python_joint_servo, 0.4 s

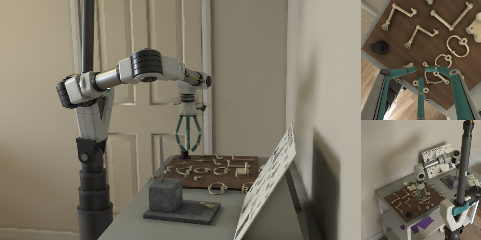R joints 113 20 -107 101 -75 77 -29, 450 37 95, -1 0 -100, 27 -96 0, 28, tips 0 -20 199, 18 10 199, -18 10 199. Torso joints 291. Camera 897 -1583 485, -28 95 -16, 96 28 -3
arm.servo_j([1.966, 0.351, -1.875, 1.769, -1.316, 1.337, -0.501])
arm.gripper.move(0.028)
arm.move_thumb(0.000, -0.020, 0.199)
arm.move_index(0.018, 0.010, 0.199)
arm.move_middle(-0.018, 0.010, 0.199)
torso.move(0.291)

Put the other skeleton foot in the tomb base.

arm.servo_j([1.935, 0.276, -1.885, 1.790, -1.344, 1.295, -0.481])
arm.move_index(0.018, 0.011, 0.199)
arm.move_middle(-0.018, 0.011, 0.199)
torso.move(0.289)
